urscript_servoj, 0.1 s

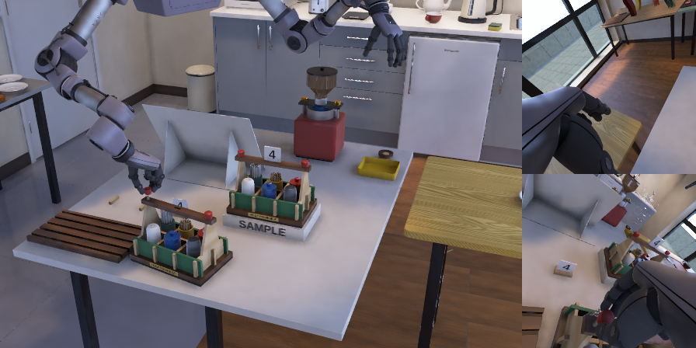R joints -14 46 96 84 -74 -87, 313 -414 205, 2 1 -100, 14 99 1, 15, tips 15 32 124, 22 63 125, 5 63 125, -12 43 55, -28 40 51. L joints 31 21 103 34 -100 5, 573 328 478, -9 -16 -98, -98 16 7, 96, tips 15 12 123, 26 -105 124, 5 -106 125, -16 -106 122, -40 -102 103. Torso joints 678. Base. Camera 1552 -1240 966, -62 65 -44, 72 69 -1
servoj([-0.2468, 0.8078, 1.6703, 1.4583, -1.2839, -1.5255]) # right
rq_move(215) # right
set_thumb([0.015, 0.032, 0.124]) # right
set_index([0.022, 0.063, 0.125]) # right
set_middle([0.005, 0.063, 0.125]) # right
set_ring([-0.012, 0.043, 0.055]) # right
set_little([-0.028, 0.040, 0.051]) # right
servoj([0.5417, 0.3582, 1.7999, 0.5923, -1.7419, 0.0866]) # left
rq_move(0) # left
set_thumb([0.015, 0.012, 0.123]) # left
set_index([0.026, -0.105, 0.124]) # left
set_middle([0.005, -0.106, 0.125]) # left
set_ring([-0.016, -0.106, 0.122]) # left
set_little([-0.040, -0.102, 0.103]) # left
set_torso([0.678])
set_base([0.000, 0.000, 0.0000])

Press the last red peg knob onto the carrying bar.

servoj([-0.2476, 0.7964, 1.6685, 1.4367, -1.2793, -1.5292]) # right
rq_move(254) # right
set_thumb([0.017, 0.046, 0.120]) # right
set_index([0.021, 0.056, 0.123]) # right
set_middle([0.005, 0.056, 0.122]) # right
set_ring([-0.012, 0.042, 0.056]) # right
